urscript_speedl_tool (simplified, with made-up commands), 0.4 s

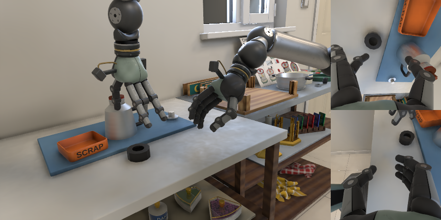R 89 213 561, -63 65 -43, -57 -2 82, 44, tips 0 -32 145, 23 30 147, 0 30 147, -23 30 147. L -107 174 579, -10 99 13, -70 -16 69, 86, tips 0 56 145, 23 -98 133, 0 -48 147, -23 -103 129. Base. Camera 293, -2 29 96, 100 8 0

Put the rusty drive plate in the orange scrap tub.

right: speedl(in_tool([0.000, 0.000, 0.000, 0.00, 0.00, 0.00]), a=5)
right: rq_move(167)
right: set_thumb([0.000, 0.000, 0.000])
right: set_index([0.000, 0.000, 0.000])
right: set_middle([0.000, 0.000, 0.000])
right: set_ring([0.000, 0.000, 0.000])
left: speedl(in_tool([-0.027, 0.091, -0.087, -0.29, 0.05, 1.79]), a=5)
left: rq_move(140)
left: set_thumb([0.000, -0.023, 0.000])
left: set_index([0.000, 0.000, 0.000])
left: set_middle([0.000, 0.035, 0.000])
left: set_ring([0.000, 0.000, 0.000])
set_base([0.000, 0.000, 0.000])
